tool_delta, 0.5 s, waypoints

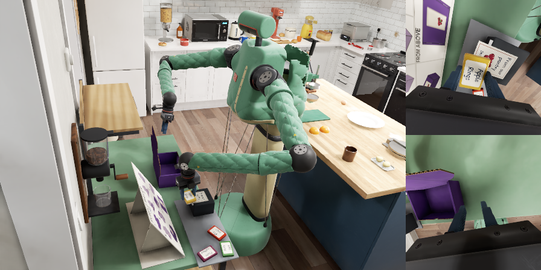R -181 1014 1741, -14 96 -26, -31 21 93, 35. L -3 1062 1205, 5 100 2, 89 -6 44, 51. Base. Camera 1194, 3 51 86, 100 -6 0

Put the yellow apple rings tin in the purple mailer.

R500500500500500500500 L697523497520492509490 B500500500
